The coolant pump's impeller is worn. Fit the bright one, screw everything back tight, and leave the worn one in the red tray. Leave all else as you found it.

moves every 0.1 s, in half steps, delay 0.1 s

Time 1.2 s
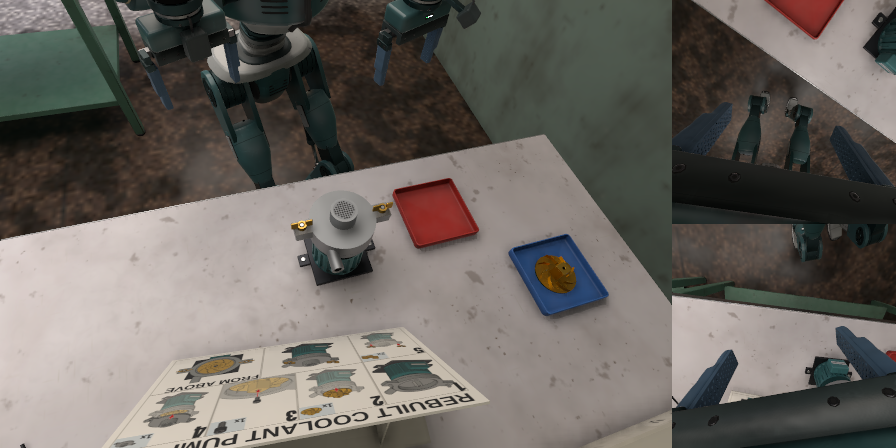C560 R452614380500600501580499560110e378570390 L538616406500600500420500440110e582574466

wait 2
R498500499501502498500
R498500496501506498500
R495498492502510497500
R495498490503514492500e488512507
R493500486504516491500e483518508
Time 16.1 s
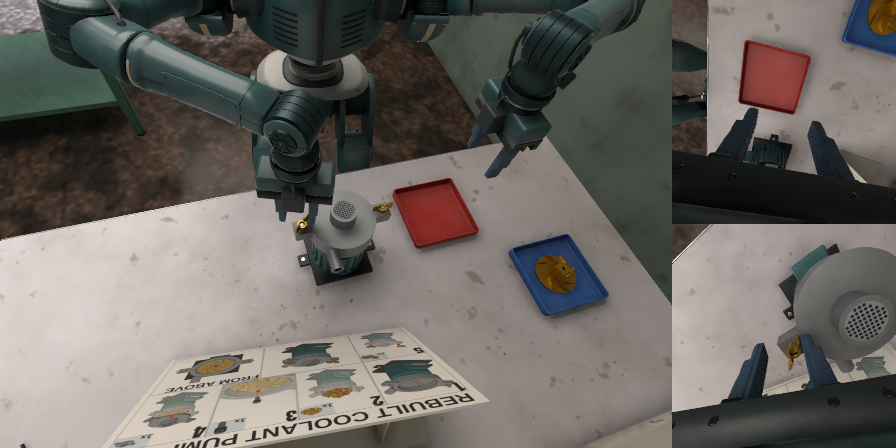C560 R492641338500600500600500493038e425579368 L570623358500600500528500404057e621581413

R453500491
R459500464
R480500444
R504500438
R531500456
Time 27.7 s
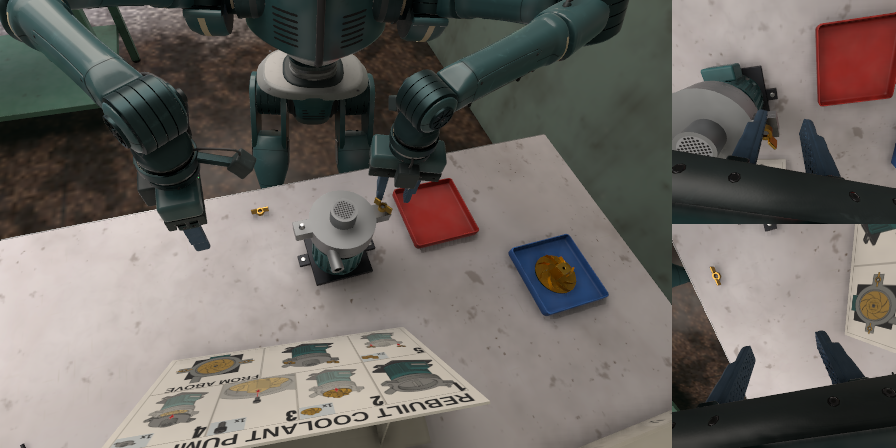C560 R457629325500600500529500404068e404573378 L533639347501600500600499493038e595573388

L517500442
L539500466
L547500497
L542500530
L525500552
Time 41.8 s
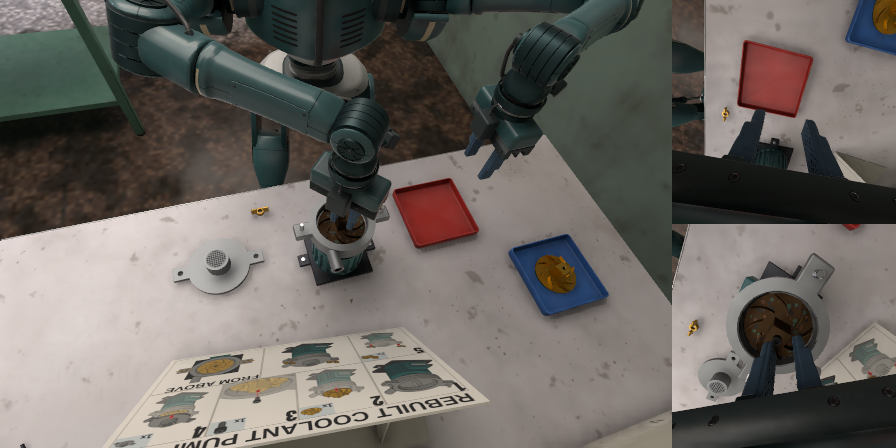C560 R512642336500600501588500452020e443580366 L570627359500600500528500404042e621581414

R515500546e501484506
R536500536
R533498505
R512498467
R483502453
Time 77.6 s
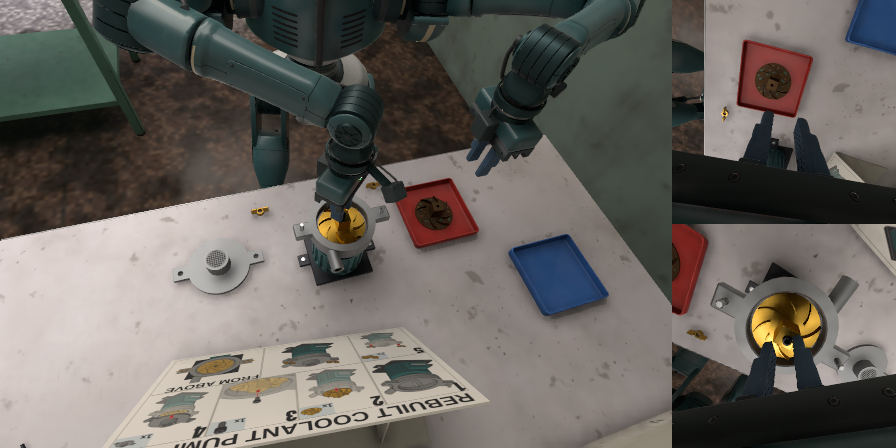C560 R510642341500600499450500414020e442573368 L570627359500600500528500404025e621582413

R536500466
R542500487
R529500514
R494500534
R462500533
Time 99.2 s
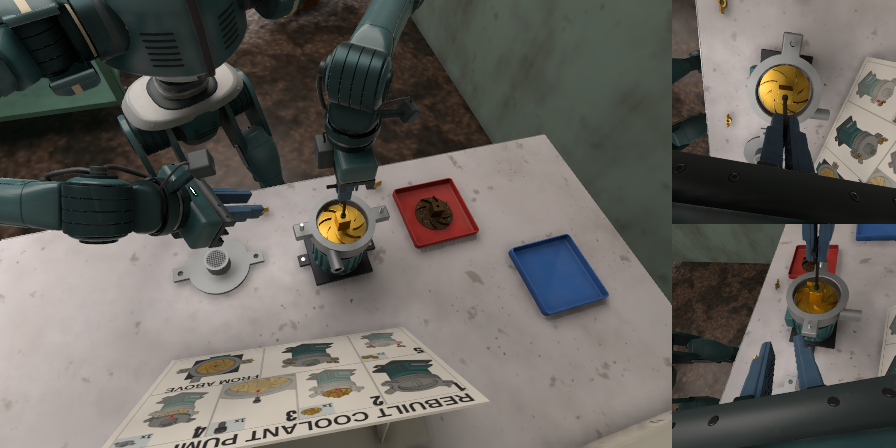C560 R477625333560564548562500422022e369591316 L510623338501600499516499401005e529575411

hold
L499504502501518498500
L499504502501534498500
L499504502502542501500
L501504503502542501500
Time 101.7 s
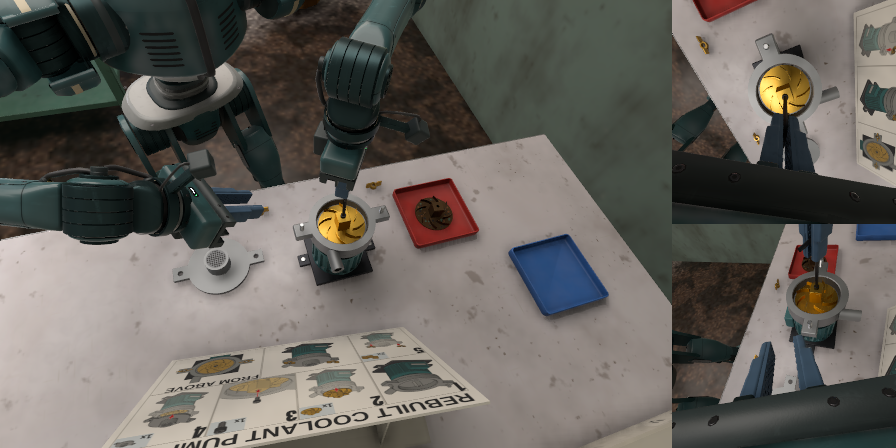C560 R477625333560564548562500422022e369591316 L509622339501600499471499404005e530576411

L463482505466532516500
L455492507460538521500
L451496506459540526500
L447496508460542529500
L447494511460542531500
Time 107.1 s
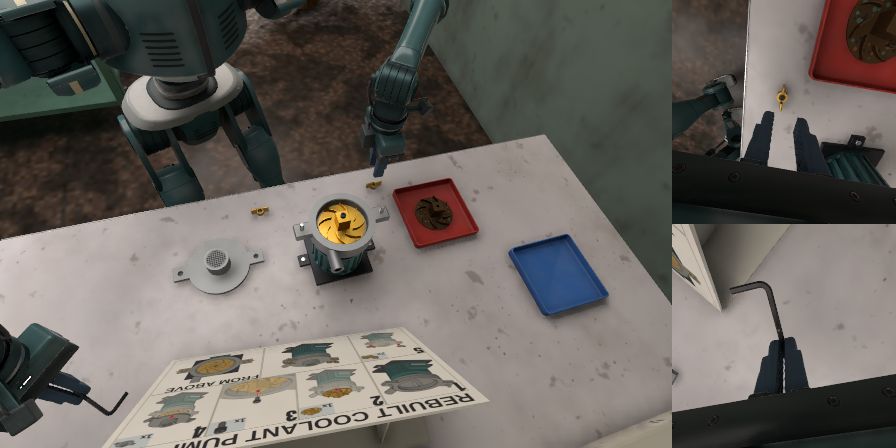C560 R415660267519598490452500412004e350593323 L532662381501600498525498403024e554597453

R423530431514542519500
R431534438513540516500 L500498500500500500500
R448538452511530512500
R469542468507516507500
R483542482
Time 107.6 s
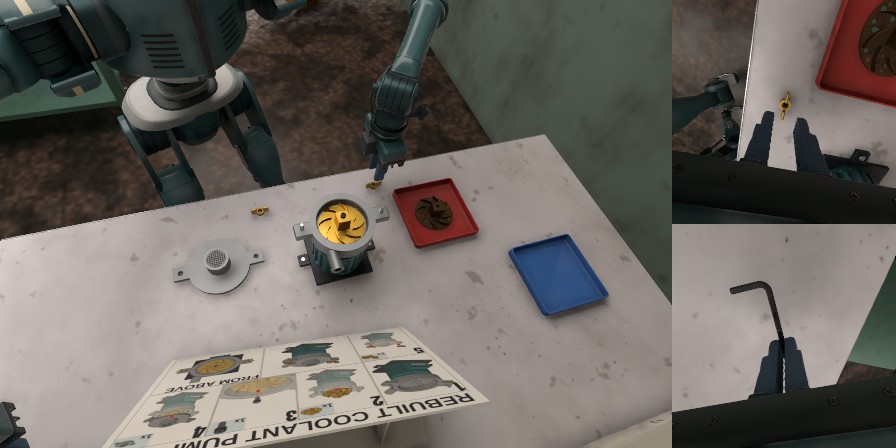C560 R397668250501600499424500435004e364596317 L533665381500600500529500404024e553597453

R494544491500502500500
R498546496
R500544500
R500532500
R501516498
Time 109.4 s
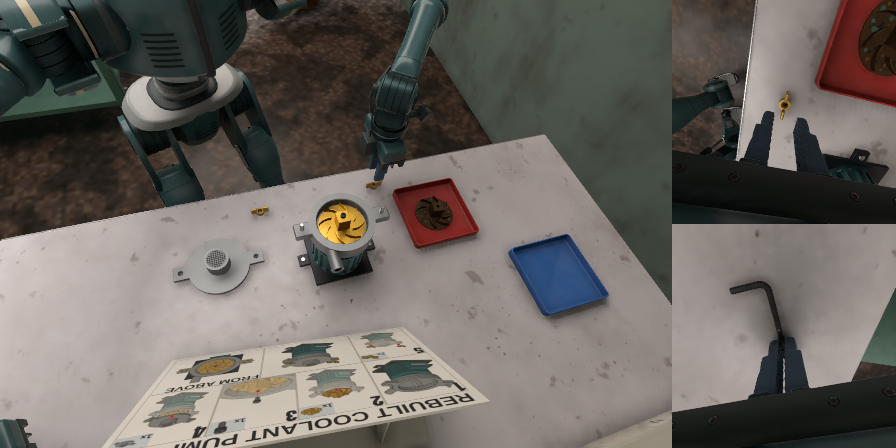C560 R394680248500600500423500437007e370603315 L533665381500600500529500404024e553597452

hold
R494508494
R494486494
R497456498
R508424510500498500500
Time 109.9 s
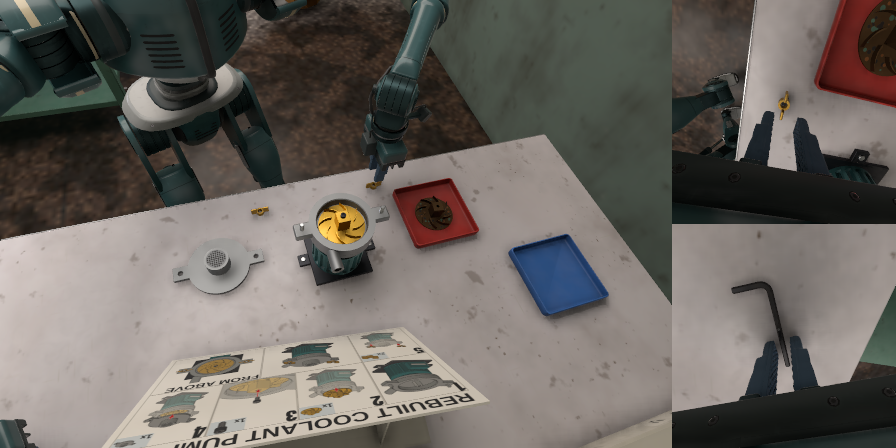C560 R394678247500600500423500436015e370603315 L533665381500600500529500404024e553597452

R517414528500492500540e466448511
R537442553500480500540
R553478576500470500540
R563498587500466500540 L500500500
R565502588500464500500
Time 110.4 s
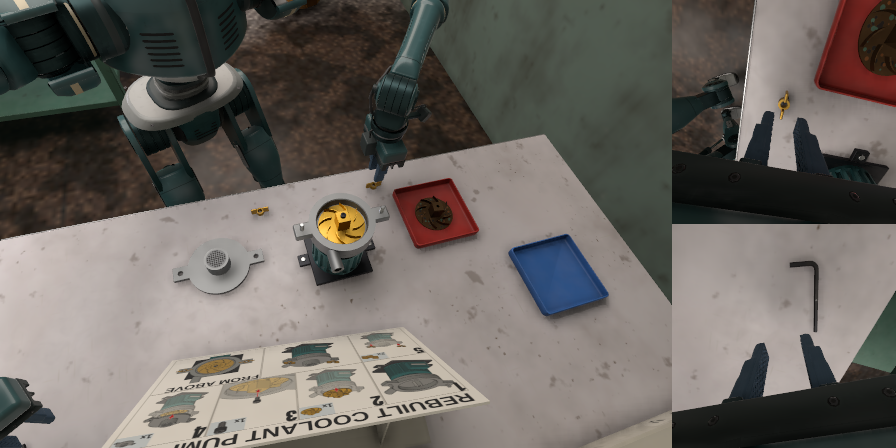C560 R403664260500600500434500425041e360593318 L533665381500600500529500404024e553597452

R563502589502462501500
R565502590502462501500
R566502589500464500500e502488501
R566502589501464498500
R566502589503462499500
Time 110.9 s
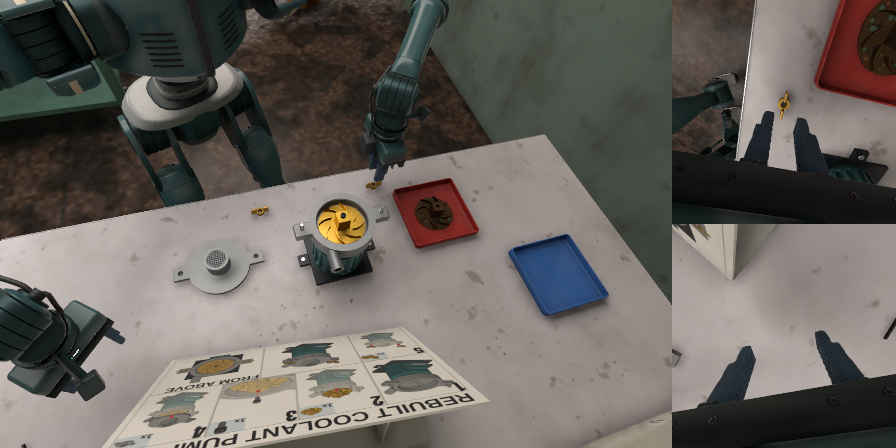C560 R420665283500600499463499407068e356591320 L533665381500600500529500404024e553597452

R566502589502462501500
R565502588500464500500
R565502590500464500500e541486489
R565502590500464500500e551482488
R566502589500462500500e558484488
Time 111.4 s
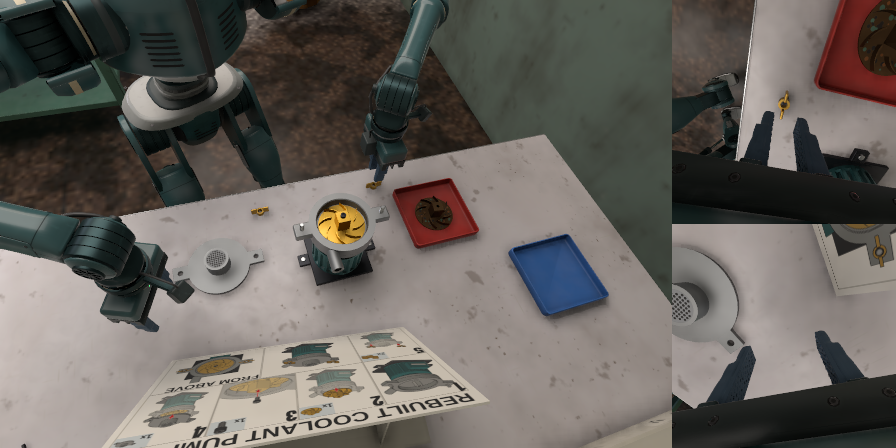C560 R437665307500600499495499400068e364589318 L533665381500600500529500404024e553597452

R566500586501464498500e560488489
R562500584503466499500e566490491
R551502572502470501500e559490493
R539502554500478500500
R521500530501488498500
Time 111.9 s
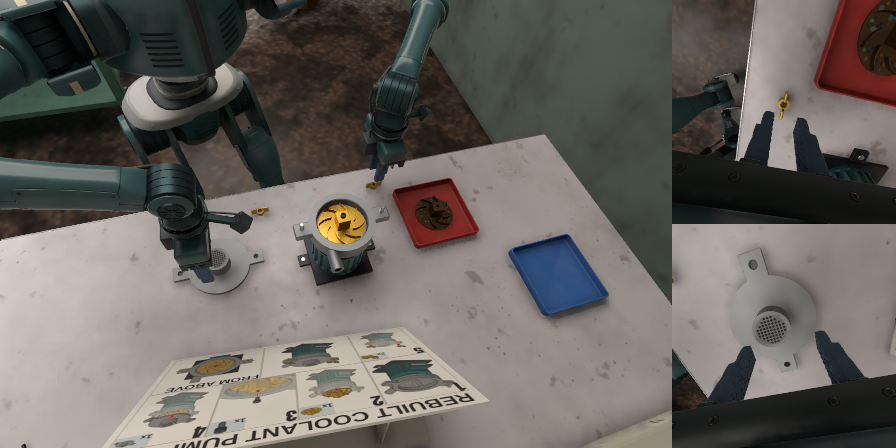C560 R452665328499600500525500403068e381585315 L533665381500600500529500404024e553597452

R508500510
hold
hold
hold
hold
R498524499
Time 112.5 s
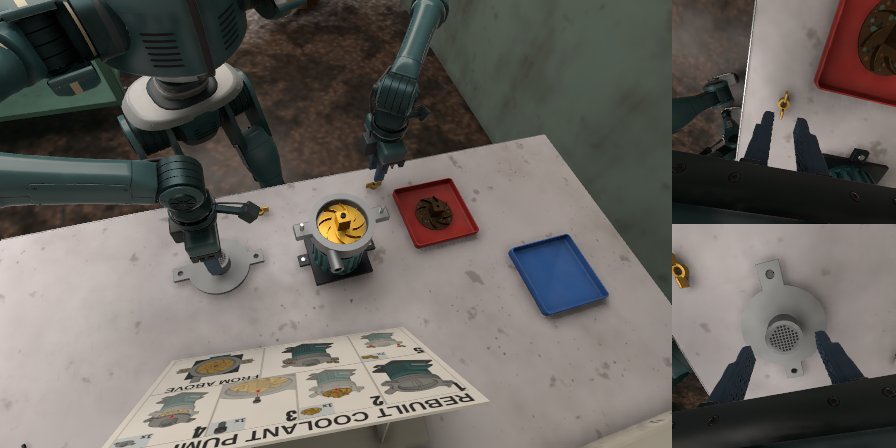C560 R453665330500600500529500404068e384585315 L533665381500600500529500404024e553597452

R498548499
R498558499
R500548500
R500528500
R500510500
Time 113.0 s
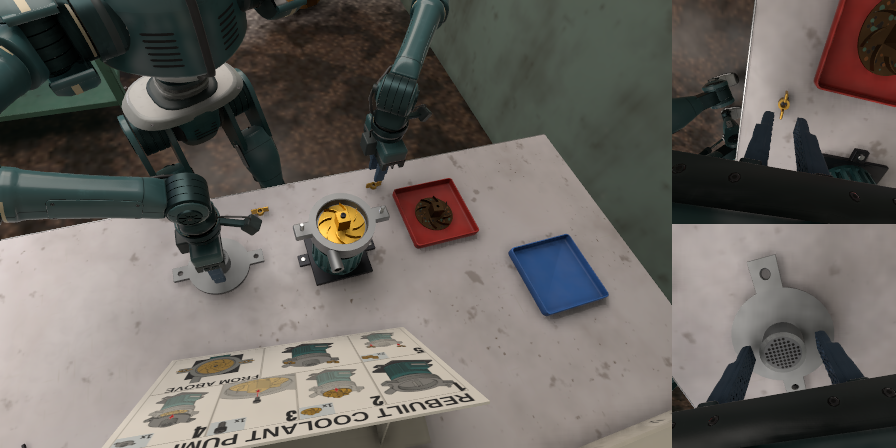C560 R453675330500600501528500404068e386590314 L533665381500600500529500404024e553597452

hold
R499500502499500502460
R500500500499500502460
R500500500500500500460
R500500500500500500460
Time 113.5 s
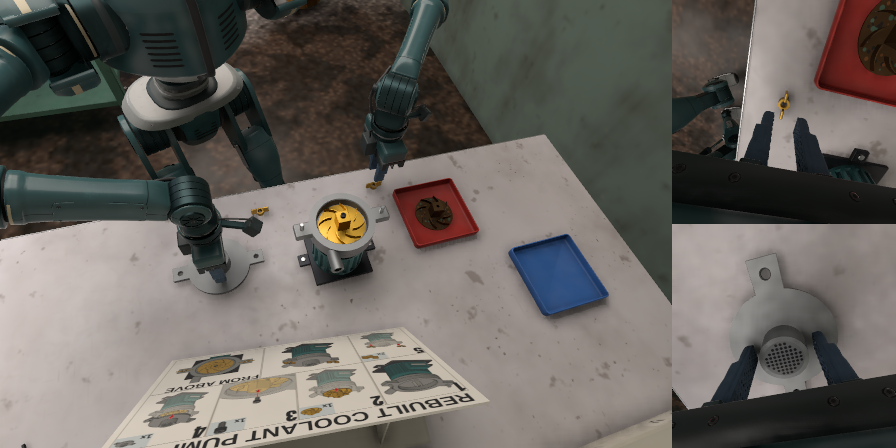C560 R453677330500600500528500404057e387591314 L533665381500600500529500404024e553597452

R500500500500500500460
R500500500500500500490
R500496500500500500490
R500474500498500499490
R502446501
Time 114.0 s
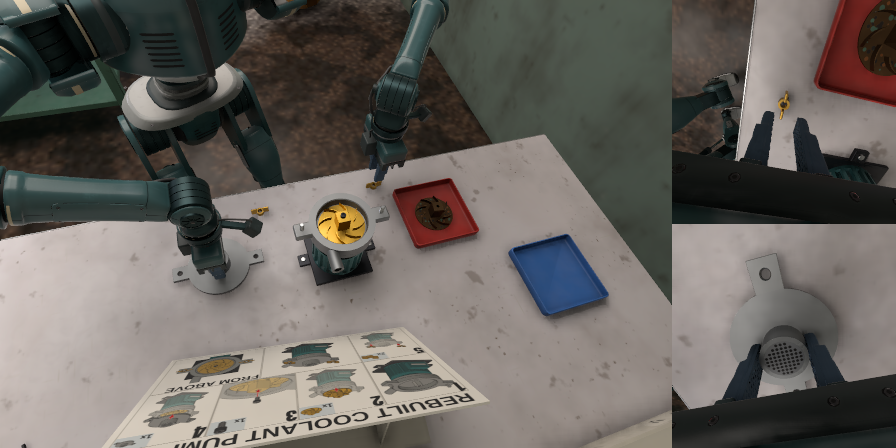C560 R453676330499600501528501404046e386591314 L533665381500600500529500404024e553597452

R506424502e490460508
R511412502
R519400503
R528396504
R539396506
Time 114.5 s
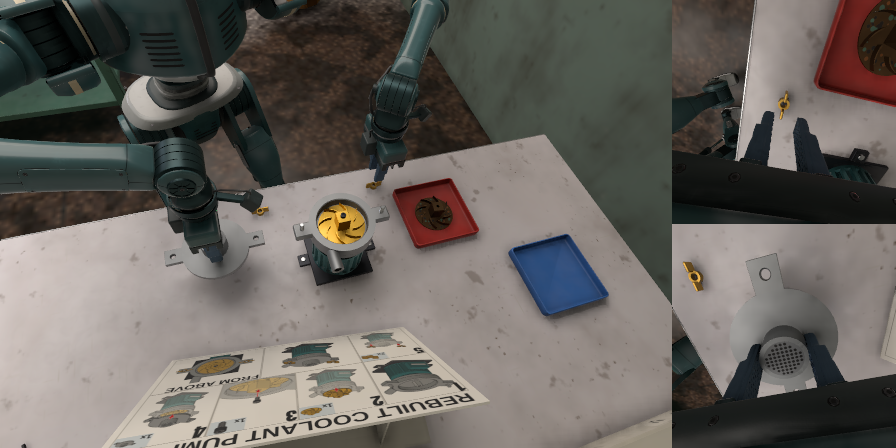C560 R456655331500600500528500404046e384582316 L533665381500600500529500404024e553597452

R549404508e538456515
R567422510e560460518
R585444513e581472519
R600468515e596486522
R607486515501502498500e601496525
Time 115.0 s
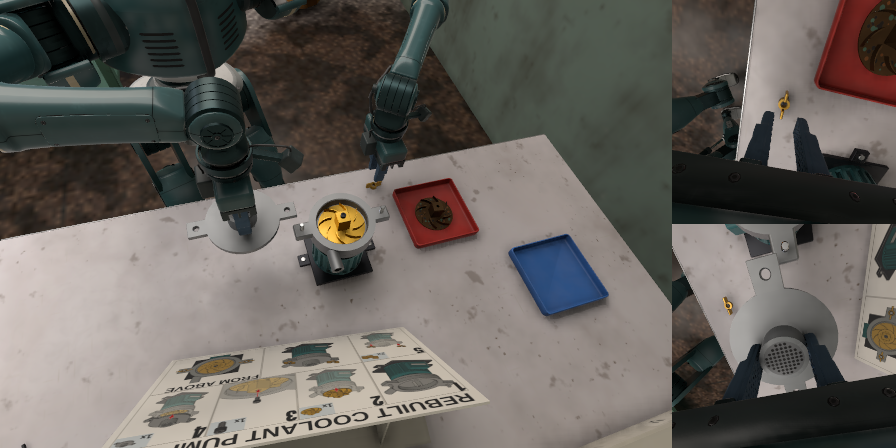C560 R473635333500600499528500404046e397572320 L533665381500600500529500404024e553597452

R609496516
R607498515
R606500514500500500500
R601500514
R585500513
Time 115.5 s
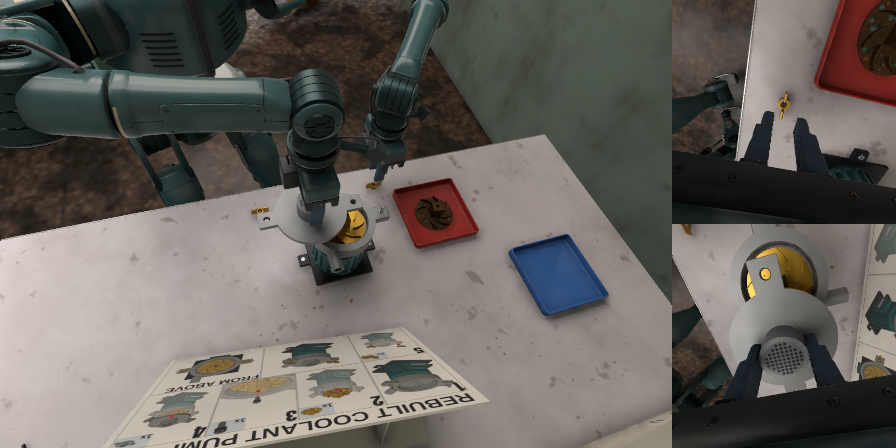C560 R501634337499600501528501404046e424574329 L533665381500600500529500404024e553597452

R562500507
R532500502
R510500499
hold
hold
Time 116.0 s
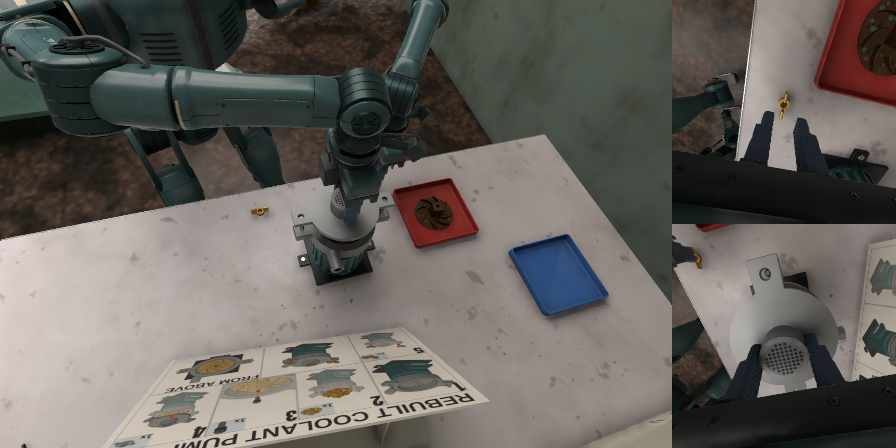C560 R512634339500600500528500404046e437577337 L533665381500600500529500404024e553597452

hold
hold
R501512498 L502516501
R503526499499500502500 L505530503500498500500
R502532501 L505538503
R502526501 L503534502
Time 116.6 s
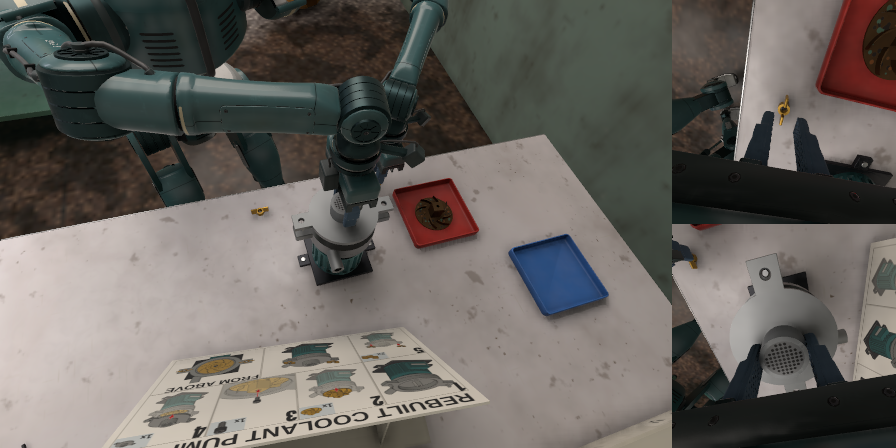C560 R512638339499600500528500404046e437579337 L533669381500600500529500404024e554598452

R498524499 L501532503
R498524499 L499528502
R500516500 L500518500
hold
hold
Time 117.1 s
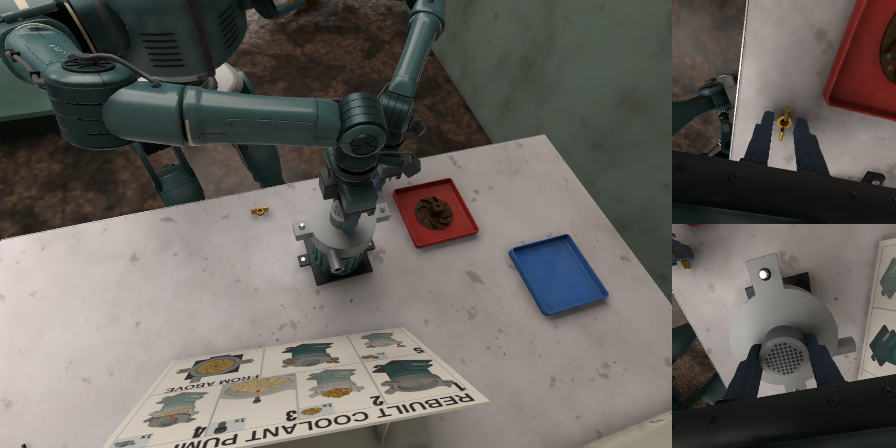C560 R512643339499600500528500404046e438581336 L534676381500600500530500404024e554601452

hold
hold
hold
L501498503
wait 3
R500504500500500500520 L500500500500500500476
hold
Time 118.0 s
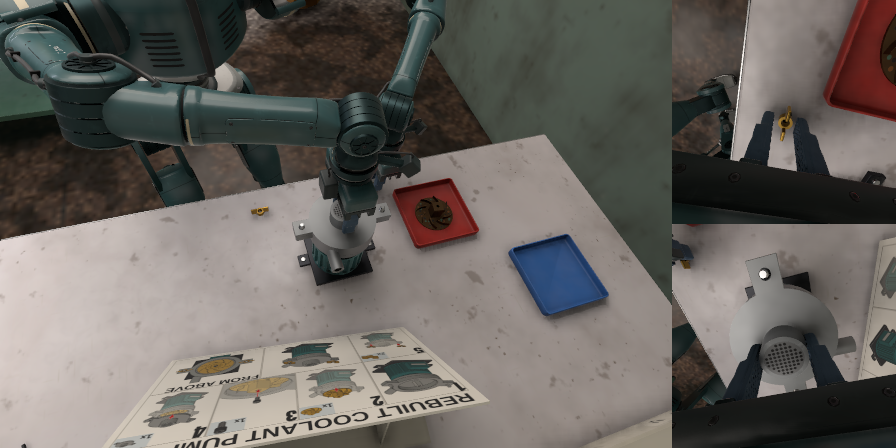C560 R512643339499600500528500404046e438581336 L534675382500600500530500404024e554601452

hold
hold
hold
hold
R500486500
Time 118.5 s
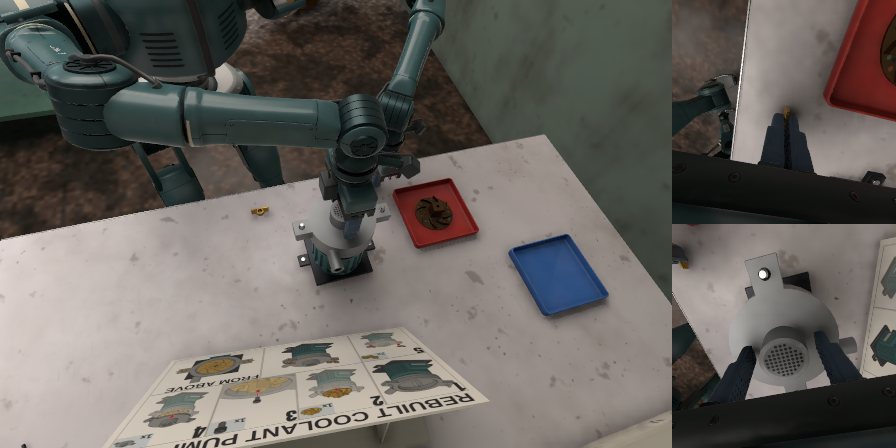C560 R512644339499600500528500404066e438582336 L534675382500600500530500404004e554601452

R500462500
R488448507500500500460
R466452519500500500460
R443468532500500500460
R424484543e433458471
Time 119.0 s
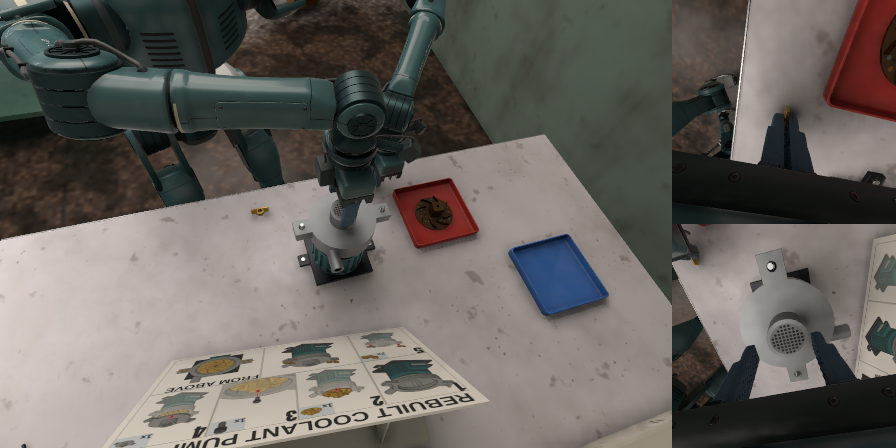C560 R509635341499600500528500404054e435577335 L534675382500600500530500404003e554601452

R412500550500500500500
R408512552500500500500
R415530550
R424552543
R435572537 L501488498
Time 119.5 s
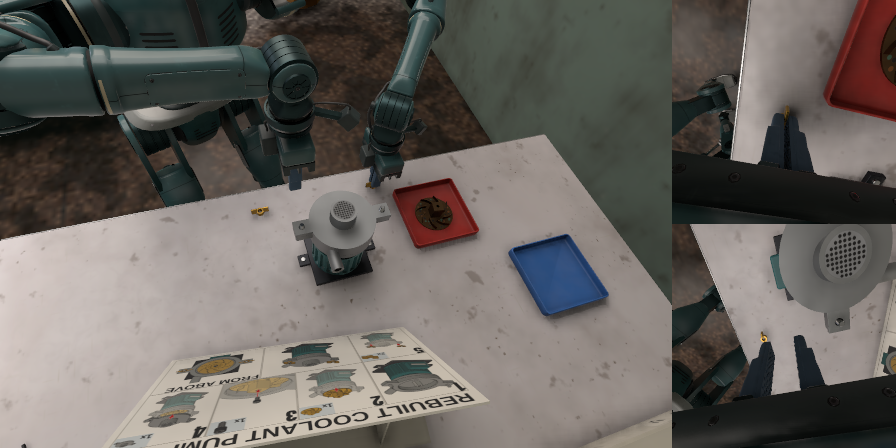C560 R488636353500600499528499404023e418569327 L534675382500600500530500404003e554601452

R447586530 L501464498
R458594525500498500500 L500440493500496500500
R462594521e505532489 L499426487500490500500
R468584520e505526492 L500418474500480500500
R474566514e506522494 L501414458500468500500
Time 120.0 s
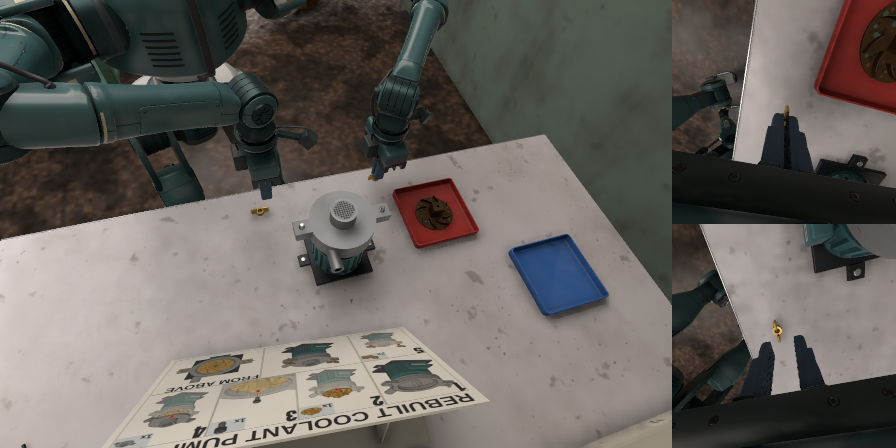C560 R474657361500600499529499404023e415576323 L534665381500600500533500405003e554597452

R485542509 L501414448500458500500
L499412442500456500500
R499502502 L502416439501456498500
L503424430501456498500
L500442419500456500500
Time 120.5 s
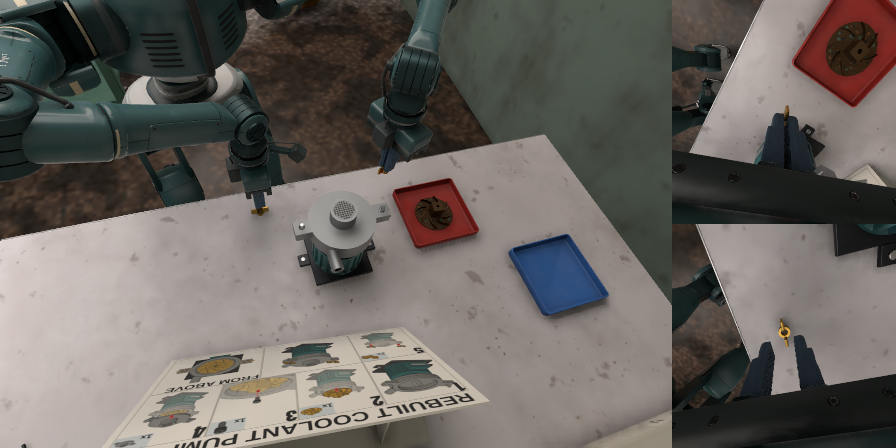C560 R470667363500600500529500404023e416579322 L534642368500600500563500422003e550588441

L500458409498456499500
L501476415498462499500
L502490432498470499500
L501500458498482499500
L503502481
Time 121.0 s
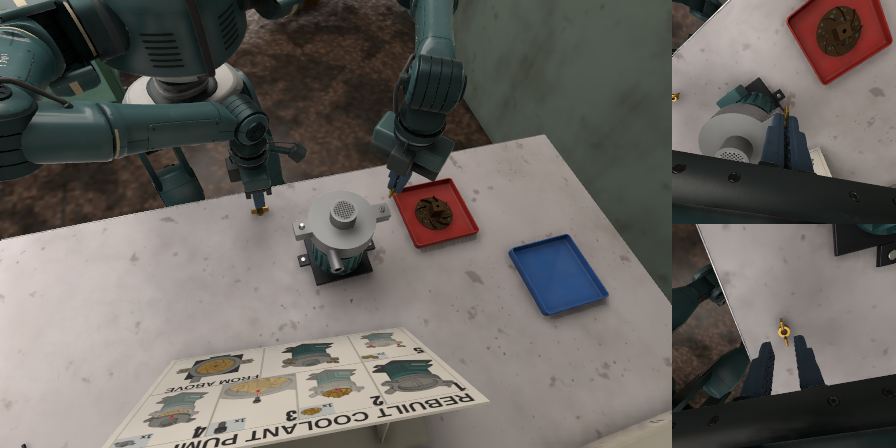C560 R470667363500600500529500404023e416579322 L534632347499600501586501450003e540584422

hold
hold
hold
hold
R497524498 L487508498e497494498
R494546498 L474514495
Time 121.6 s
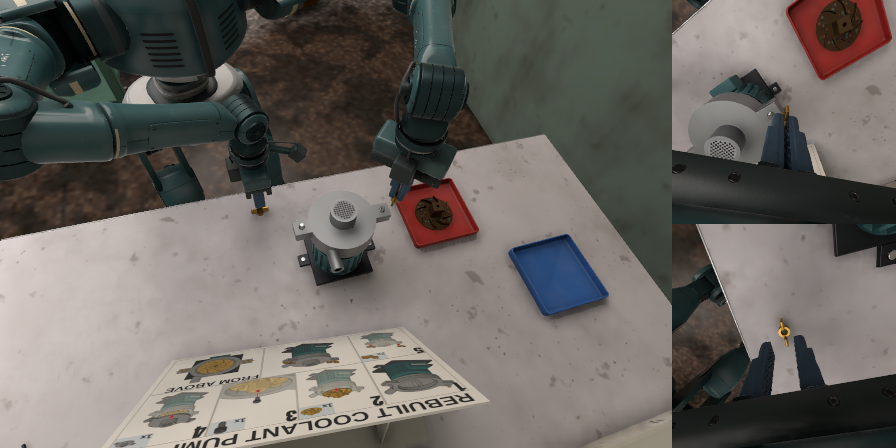C560 R470667363500600500529500404023e416579322 L534632344500600500588500452003e539584419

R494552498 L474518492
R498544499 L483518494
R500526500 L491520499
R500510500 L496520499
L500512500
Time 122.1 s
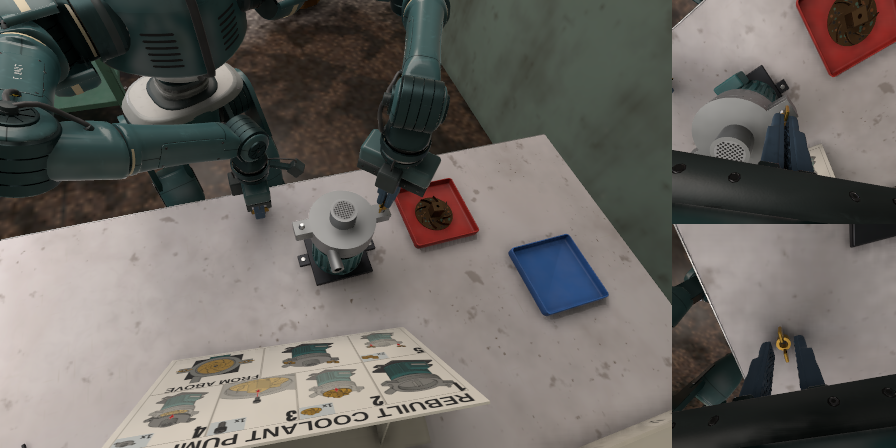C560 R469677363500600500529500404023e418585322 L529637343500600500588500452003e538584418

hold
hold
R500500500501500498476 L498500499500500500535
hold
R500500500500500500500
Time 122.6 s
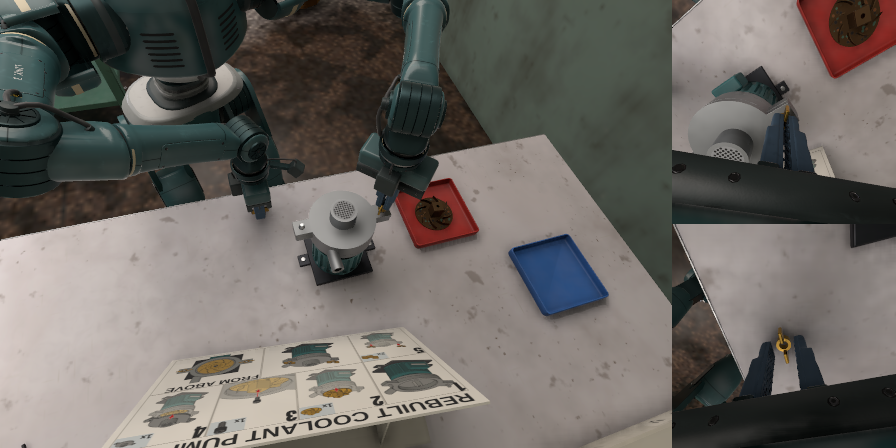C560 R469677363500600500529500404019e418585321 L529638343500600500588500452008e539585418

hold
hold
hold
R500496500
R499476502 L504500498
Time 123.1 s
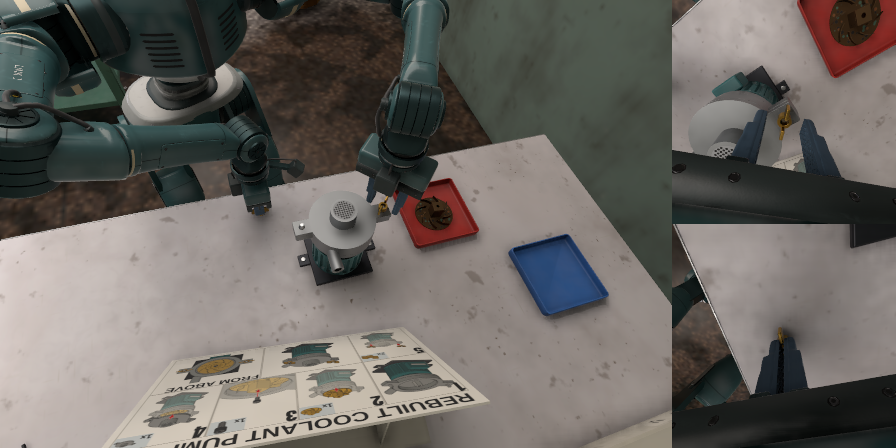C560 R469677363500600500529500404003e418585321 L529638343500600500588500452038e539585418

R498452499500498500500 L507500500
R496432488500494500500 L525502514
R491426477500488500500 L541502525
R486432462500478500500 L549500508
R481444449501470503500e443474492 L543500482
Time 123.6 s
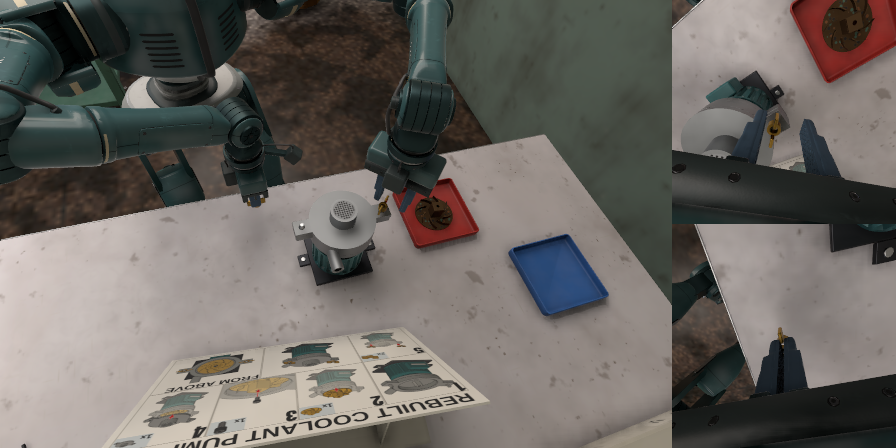C560 R468665360501600500533500405003e412579321 L534638346500600500588500452038e540586421

R479452441501466503500 L521500454
R479452441500464500500 L498500441
R479452441500464500500 L469500449
R477452440499464502500 L451500466
R478452443499464502500 L450500500
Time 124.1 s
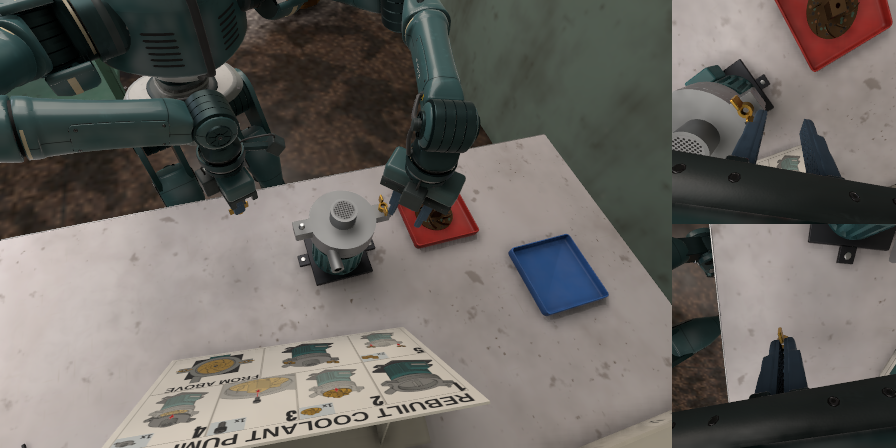C560 R463651346501600500559500420003e396575318 L537638336499600501588501452038e534587411

R480452444500464500500 L463500531
R478452443500464500500 L488500552
R480454444499466502500 L512500558
R482458450501470503500 L539500547
R487466461499476502500 L554502523
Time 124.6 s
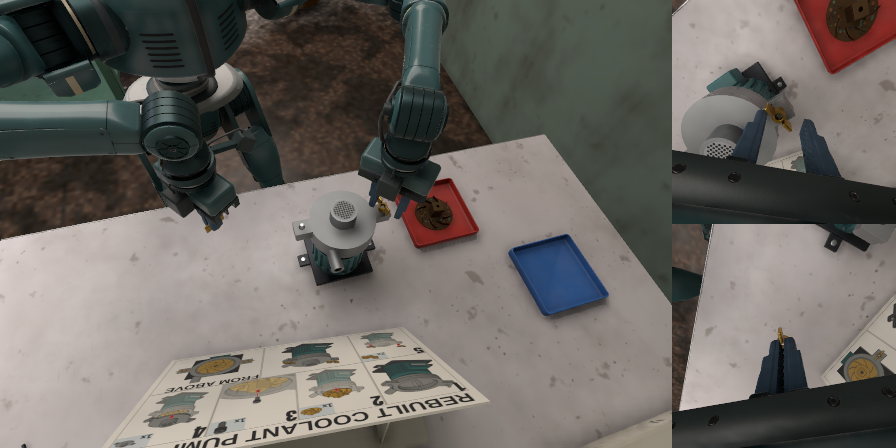C560 R458639330501600500582500442003e384575318 L530639343500600499588499452038e539586418

R491482477500486500500 L546502485
R495494490500494500500 L530502458
L501500443
L473500446
L453500467
